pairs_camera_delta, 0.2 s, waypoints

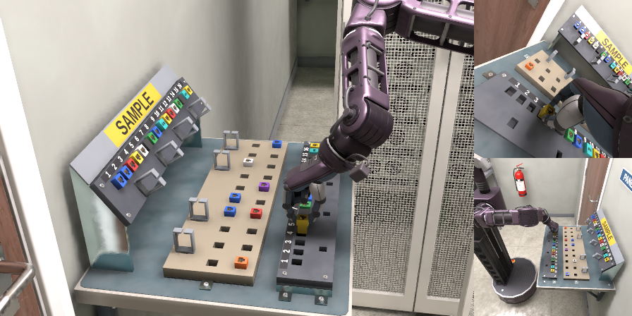R 113 102 936, 5 88 47, -98 -5 20, 7, tips 13 25 104, 14 53 105, 5 37 54, -8 34 48, -18 34 44. Base. Camera 597, -5 -88 -47

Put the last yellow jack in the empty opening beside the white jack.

position x=+0 y=+2 z=+2 rotation rx=+0.5 ry=+1.4 rz=+0.5 grip=-7 thumb thumb_x=+2 thumb_y=+10 thumb_z=-2 index index_x=+1 index_y=-10 index_z=-3 middle middle_x=+0 middle_y=+1 middle_z=-1 ring ring_x=+0 ring_y=+0 ring_z=+0 little little_x=+0 little_y=+1 little_z=-1 | base forward=+0 left=+0 turn_left=+0.0
